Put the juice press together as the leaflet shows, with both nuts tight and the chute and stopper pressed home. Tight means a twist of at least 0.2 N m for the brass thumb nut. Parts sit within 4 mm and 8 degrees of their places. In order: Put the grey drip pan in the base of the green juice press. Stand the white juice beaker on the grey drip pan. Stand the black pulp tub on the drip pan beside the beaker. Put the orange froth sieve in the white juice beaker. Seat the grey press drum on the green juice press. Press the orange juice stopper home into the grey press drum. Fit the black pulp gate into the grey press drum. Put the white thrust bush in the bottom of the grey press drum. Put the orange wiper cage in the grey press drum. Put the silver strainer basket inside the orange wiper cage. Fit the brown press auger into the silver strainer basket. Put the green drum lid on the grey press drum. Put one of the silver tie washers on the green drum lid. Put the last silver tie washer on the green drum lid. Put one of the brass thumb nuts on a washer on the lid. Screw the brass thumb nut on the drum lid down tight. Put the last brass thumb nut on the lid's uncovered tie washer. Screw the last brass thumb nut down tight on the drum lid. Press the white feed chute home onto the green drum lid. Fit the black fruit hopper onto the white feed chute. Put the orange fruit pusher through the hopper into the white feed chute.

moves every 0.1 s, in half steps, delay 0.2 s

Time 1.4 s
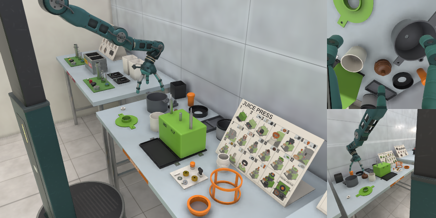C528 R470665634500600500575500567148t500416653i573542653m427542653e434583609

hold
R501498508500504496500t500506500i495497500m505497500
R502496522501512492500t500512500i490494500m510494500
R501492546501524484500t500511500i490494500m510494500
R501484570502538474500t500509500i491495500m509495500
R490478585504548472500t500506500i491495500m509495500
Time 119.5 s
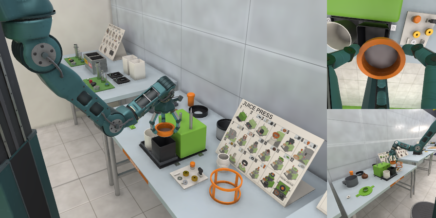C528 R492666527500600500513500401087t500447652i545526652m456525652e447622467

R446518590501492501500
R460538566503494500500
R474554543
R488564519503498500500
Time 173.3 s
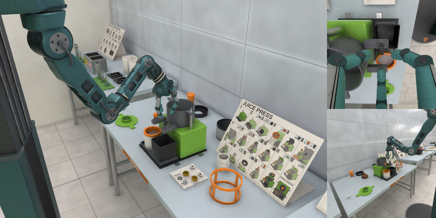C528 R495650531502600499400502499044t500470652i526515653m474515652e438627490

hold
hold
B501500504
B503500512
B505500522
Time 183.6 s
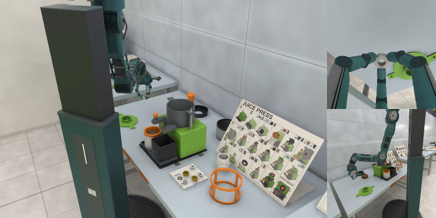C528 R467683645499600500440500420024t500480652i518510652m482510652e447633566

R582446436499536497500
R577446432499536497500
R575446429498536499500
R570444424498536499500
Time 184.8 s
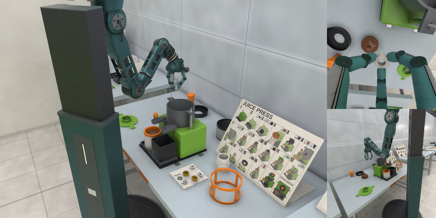C528 R510647595500600501400500490024t500480652i518510652m482510652e459633557

R517494387497548501500
R509508390498548499500
R501518397498544499500
R498520418498536499500
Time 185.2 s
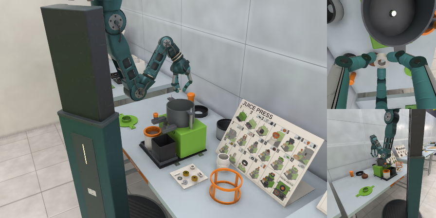C528 R515644571500600501403499525024t500480652i518510652m482510652e459635550

R497518448496524500500
R500514476496512500500
R502508492498504499500
hold
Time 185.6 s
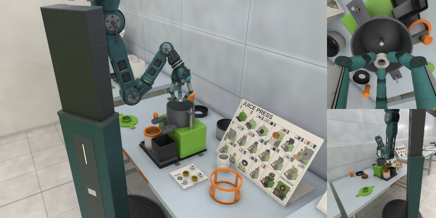C528 R514648556500600501411499546024t500480652i518510652m482510652e454636545

hold
hold
R500508500
R500516500
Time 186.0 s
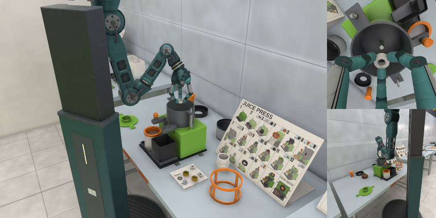C528 R514649556500600500412500547024t500480652i518510652m482510652e454636545

R500526500i489492495m512492494
R500534500
R500538500
R500536500i489492494m512492494
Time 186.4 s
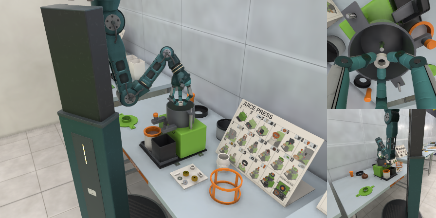C528 R514654556500600500412500547024t500480652i518510652m482510652e450636544

R500528500
R500520500
R500512500i489492494m512492494
R500508500i489492494m512492494
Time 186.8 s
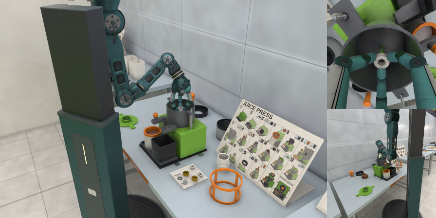C528 R514660556500600500412500547024t500480652i518510652m482510652e447637542

R500506500i489492494m512492494
Ri489492494m512492494
Ri489492494m512492494
Ri489492494m512492494
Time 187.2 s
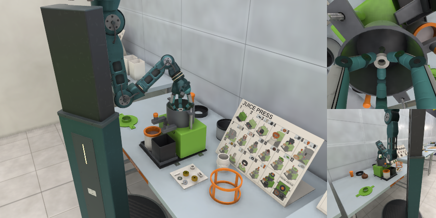C528 R514662556500600500412500547024t500480652i518510652m482510652e446637542

Ri489492494m512492494
Ri489492494m512492494
Ri489492494m512492494
R500502500i489492494m512492494
R500504500499500502500i489492494m512492494
R500504500i489492494m512492494
R500506500i489492494m512492494
R500510500i489492494m512492494
R500512500i489492494m512492494
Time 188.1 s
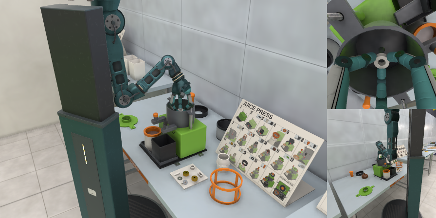C528 R514662556499600500412500547024t500480652i518510652m482510652e446637542

R500510500i489492494m512492494
R498508499i489492494m512492494
R500506500i489492494m512492494
R500502500i489492494m512492494
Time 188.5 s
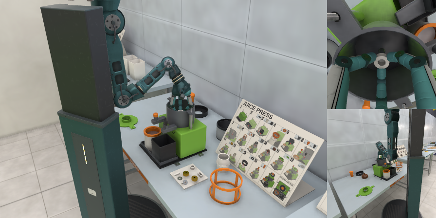C528 R514665556499600500412499547024t500480652i518510652m482510652e445637541

Ri489492494m512492494
Ri489492494m512492494
R500502500i489492494m512492494
R500508500i489492494m512492494
R500516500i489492494m512492494
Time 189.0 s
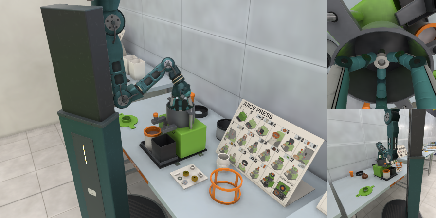C528 R514665555499600500412499547024t500480652i518510652m482510652e444637541

R500526500i489492494m512492494
R500530500i489492494m512492494
R500526500i489492494m512492494
R500518500i489492494m512492494
